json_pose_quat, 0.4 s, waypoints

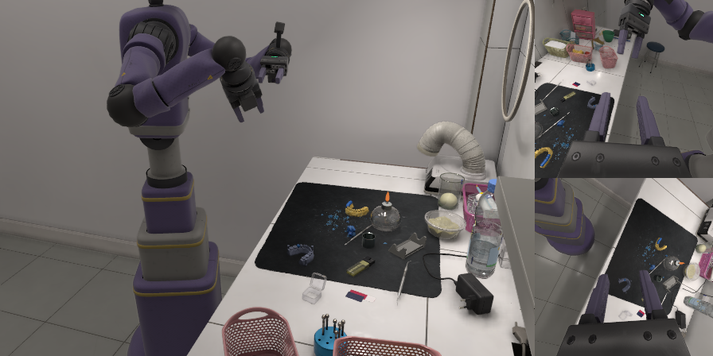R 263 -294 345, 19 56 -81, 92 19 35, 38. L 315 -114 377, -22 -95 -24, -98 22 3, 33. Camera 271 -1286 643, 2 91 -42, 100 -4 -2
{"right": {"position": [0.263, -0.294, 0.345], "rotation": [0.093, -0.563, -0.766, -0.295], "gripper": 0.038}, "left": {"position": [0.315, -0.114, 0.377], "rotation": [0.488, 0.499, -0.608, 0.378], "gripper": 0.033}}

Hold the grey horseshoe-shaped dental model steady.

{"right": {"position": [0.280, -0.301, 0.371], "rotation": [0.110, -0.676, -0.639, -0.352], "gripper": 0.035}, "left": {"position": [0.329, -0.171, 0.399], "rotation": [0.463, 0.522, -0.610, 0.375], "gripper": 0.026}}
